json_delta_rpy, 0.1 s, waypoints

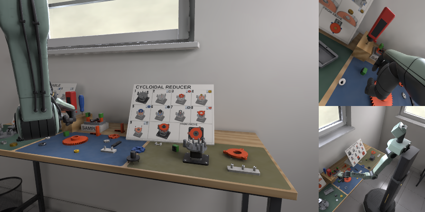R 465 441 836, 1 0 -100, 100 -1 1, 14, tips 22 33 129, 23 80 130, 8 52 90, -14 48 80. Base. Camera -147 -389 1096, 89 42 -17, 43 -90 -1

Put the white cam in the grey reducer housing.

{"arm": {"position": {"x": -22.7, "y": 39.6, "z": 2.2}, "rotation": {"roll": -0.3, "pitch": 0.4, "yaw": 20.9}, "grip": 0.13, "thumb": {"thumb_x": 0.1, "thumb_y": -0.3, "thumb_z": 0.0}, "index": {"index_x": 0.0, "index_y": 0.1, "index_z": 0.0}, "middle": {"middle_x": 0.0, "middle_y": -0.7, "middle_z": -0.4}, "ring": {"ring_x": 0.0, "ring_y": -0.1, "ring_z": 0.0}}, "base": {"forward": -0.6, "left": 0.0, "turn_left": 0.0}}
